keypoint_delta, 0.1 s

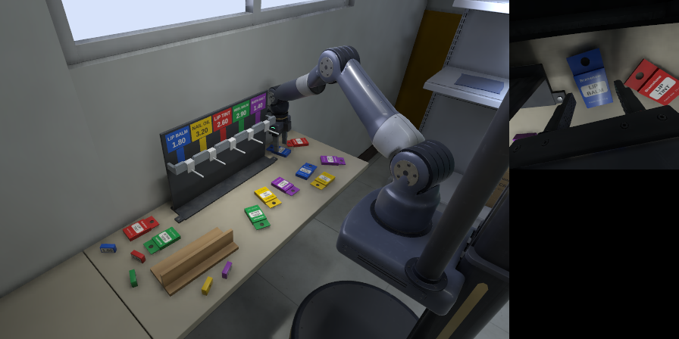R 126 700 1129, 9 99 -6, 53 0 85, 64. Base. Camera 737, 1 59 80, 100 -2 0

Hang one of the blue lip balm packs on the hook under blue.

R500518500499500501499500501 B500500500
